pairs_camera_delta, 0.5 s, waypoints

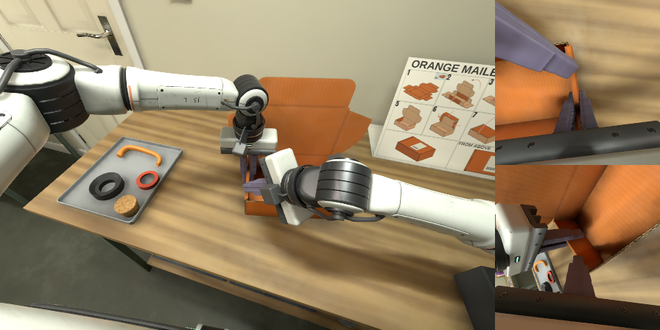R 5 53 495, -46 10 88, 34 94 8, 0. L 3 37 584, 0 65 76, -100 -4 4, 9. Base. Head 9 49. Camera 1298, 0 -66 -75

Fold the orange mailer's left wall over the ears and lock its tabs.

R: position x=+0 y=+17 z=+22 rotation rx=-0.8 ry=+0.6 rz=-0.3 grip=+2 | L: position x=-1 y=+2 z=+3 rotation rx=-0.3 ry=-0.1 rz=+0.0 grip=-1 | base forward=+0 left=+0 turn_left=+0.0 | head pan=-0.1 tilt=+0.0
